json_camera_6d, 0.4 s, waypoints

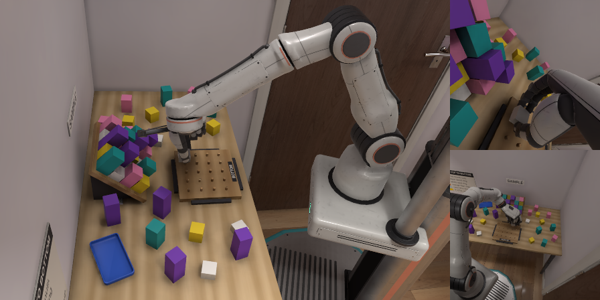R -125 6 1230, 5 70 71, -15 -69 70, 30, tips 21 40 176, 34 91 178, 9 92 177, -15 61 79, -31 60 72. Base. Camera 892, 12 -74 -66
{"arm": {"position": [-0.125, 0.006, 1.230], "rotation": [-0.987, 0.146, -0.070, -0.152, -0.695, 0.703], "gripper": 0.030, "thumb": [0.021, 0.040, 0.176], "index": [0.034, 0.091, 0.178], "middle": [0.009, 0.092, 0.177], "ring": [-0.015, 0.061, 0.079], "little": [-0.031, 0.060, 0.072]}, "base": [0.000, 0.000, 0.000]}

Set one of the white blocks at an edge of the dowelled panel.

{"arm": {"position": [-0.125, 0.009, 1.231], "rotation": [-0.986, 0.151, -0.068, -0.154, -0.689, 0.708], "gripper": 0.015, "thumb": [0.024, 0.071, 0.166], "index": [0.031, 0.076, 0.173], "middle": [0.008, 0.078, 0.172], "ring": [-0.015, 0.062, 0.079], "little": [-0.031, 0.060, 0.072]}, "base": [0.000, 0.000, 0.000]}
